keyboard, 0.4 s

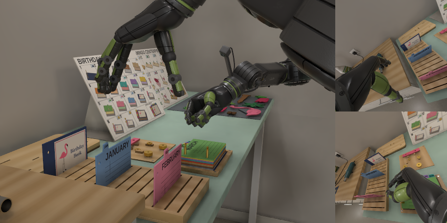R 73 223 861, -33 40 -85, -81 35 48, 1, tips 15 36 124, 16 59 126, 6 44 74, -10 40 66, -21 39 60. L -38 91 558, 0 100 0, 96 0 -29, 96, tips 15 12 123, 21 -106 124, 4 -106 125, -13 -107 122, -28 -104 102. Base. Camera 331, 0 23 97, 100 -2 0

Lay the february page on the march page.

R> a12 f10 s50 i4 q4 j16
